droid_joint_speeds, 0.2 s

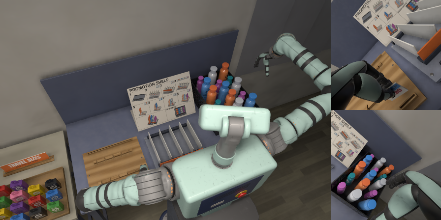R joints 45 105 -34 97 130 -90 44, 396 -482 503, -24 8 -97, 97 -8 -24, 81, tips 13 -10 103, 18 89 104, 3 90 105. L joints 24 58 -88 122 6 -81 125, 271 209 83, 7 -1 -100, -100 0 -7, 0, tips 12 -32 105, 19 -42 106, 5 -46 105. Torso joints 439. Base. Camera -278 297 1348, 58 -22 -79, -37 -93 -1

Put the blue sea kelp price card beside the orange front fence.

[0.00, 0.00, 0.00, 0.00, 0.00, 0.00, 0.00, 0.00, 0.000, 0.000, 0.000, 0.000, 0.000, 0.000, 0.000, 0.000, 0.000, -0.03, -0.27, 0.17, 0.13, 0.25, -0.31, -0.07, 1.00, 0.000, 0.000, 0.000, 0.000, 0.000, 0.000, 0.000, 0.000, 0.000, 0.000, 0.000, 0.000, 0.00]
